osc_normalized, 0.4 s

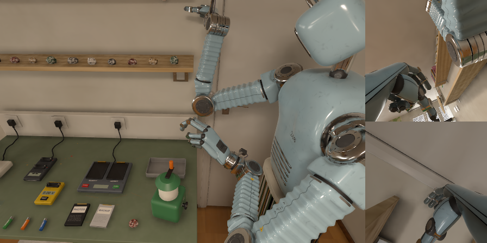R 375 -507 1519, 86 -50 15, -49 -87 -8, 108, tips 16 23 126, 25 155 127, 7 155 127, -11 156 122, -28 156 103. L 390 -110 1140, 78 -45 -43, -43 11 -90, 51, tips 16 -55 128, 26 -123 127, 7 -123 127, -10 -63 72, -21 -61 63. Camera 376 518 1609, 5 -84 -55, -100 -5 -1

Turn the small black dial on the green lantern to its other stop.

[0.000, 0.000, 0.000, 0.000, 0.000, 0.000, -1.00, 0.000, 0.000, 0.000, 0.000, 0.000, 0.000, 0.000, 0.000, 0.000, 0.000, 0.000, 0.000, 0.000, 0.000, 0.000, -0.115, 0.089, -0.380, 0.383, -0.182, -0.128, 0.05, 0.000, 0.000, 0.000, 0.000, 0.000, 0.000, 0.000, 0.000, 0.000, 0.000, 0.000, 0.000, 0.000, 0.000, 0.000]
